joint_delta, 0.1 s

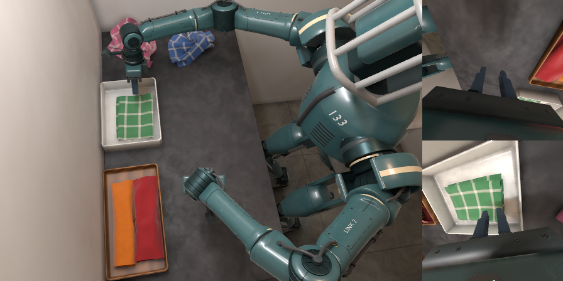R joints 73 36 -69 52 86 -81 11, 618 -299 79, 10 25 -96, 2 -97 -25, 18. L joints 115 33 -126 102 -54 59 132, 425 104 143, -16 -26 -95, 98 -16 -12, 30. Torso joints 325. Camera 511 372 1063, -12 -40 -91, -99 15 6

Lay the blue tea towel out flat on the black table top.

R523514472530507491523500
